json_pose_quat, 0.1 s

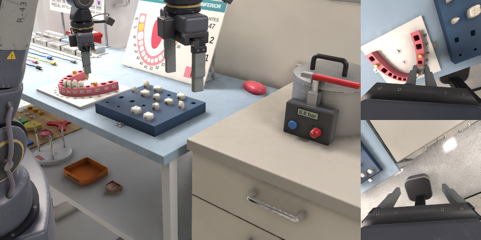R 443 -138 253, 0 1 -100, -12 -99 -1, 110. L 458 460 102, 0 0 -100, -21 -98 0, 19. Base. Camera 35 -781 511, 48 77 -42, 85 -53 -1
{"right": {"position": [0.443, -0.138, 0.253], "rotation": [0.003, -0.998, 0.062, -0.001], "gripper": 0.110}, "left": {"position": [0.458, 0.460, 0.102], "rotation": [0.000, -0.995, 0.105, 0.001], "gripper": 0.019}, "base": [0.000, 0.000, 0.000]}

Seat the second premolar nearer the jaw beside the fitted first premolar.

{"left": {"position": [0.457, 0.462, 0.092], "rotation": [0.000, -0.995, 0.100, 0.002], "gripper": 0.000}}
